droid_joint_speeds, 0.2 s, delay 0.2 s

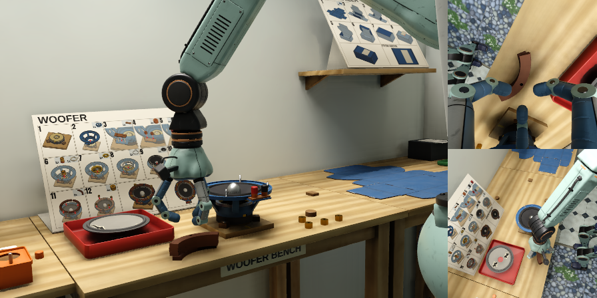R joints -36 40 99 -8 34 43, 402 306 60, 1 1 -100, 100 -2 0, 37, tips 0 -26 132, 22 13 132, -23 13 133. Torso joints 280. Base. Camera -349 746 321, 81 -57 -14, -58 -82 -3

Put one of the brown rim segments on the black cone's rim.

[0.01, 0.10, -0.03, -0.02, -0.07, 0.01, 0.74, 0.000, 0.000, 0.000, 0.000, 0.000, 0.000, 0.000, 0.000, 0.000, 0.000, 0.000, 0.000, 0.00]
